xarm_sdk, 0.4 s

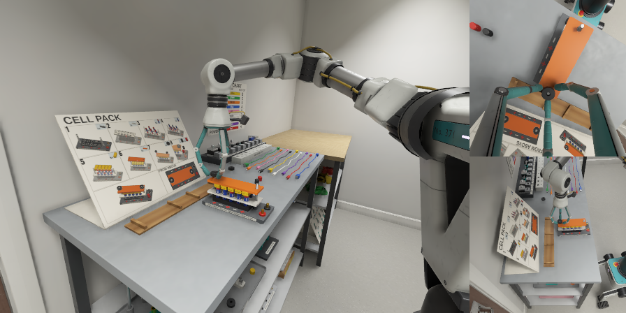R 555 -169 95, 0 0 -100, 21 98 0, 32, tips 0 -20 199, 19 12 199, -21 12 199. Base. Camera 278 393 325, 35 -90 -27, -93 -37 5
arm.set_servo_cartesian([554.6, -168.9, 95.3, -179.9, -0.1, 168.1])
arm.set_gripper_position(153)
arm.move_thumb(0.0, -19.5, 199.2)
arm.move_index(19.2, 12.4, 199.3)
arm.move_middle(-20.8, 12.1, 199.4)
base.move(0.0, 0.0, 0.0)

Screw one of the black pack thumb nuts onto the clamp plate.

arm.set_servo_cartesian([557.1, -166.7, 95.9, -179.6, 0.0, 230.6])
arm.set_gripper_position(180)
arm.move_thumb(0.0, -24.4, 199.2)
arm.move_index(21.6, 12.2, 199.3)
arm.move_middle(-22.5, 12.9, 199.3)
base.move(0.0, 0.2, 0.0)
